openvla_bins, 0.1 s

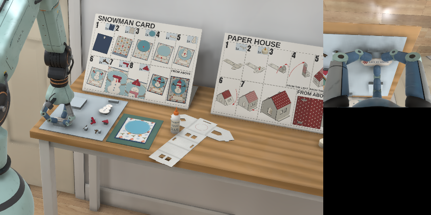R -347 49 1863, -6 86 51, -73 -38 56, 27, tips 0 -22 132, 18 9 132, -20 11 132. Base. Camera 1014, 5 -86 -50

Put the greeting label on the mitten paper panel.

128 128 128 128 134 131 20 128 128 128 128 128 128 128 128 128 128 128 128
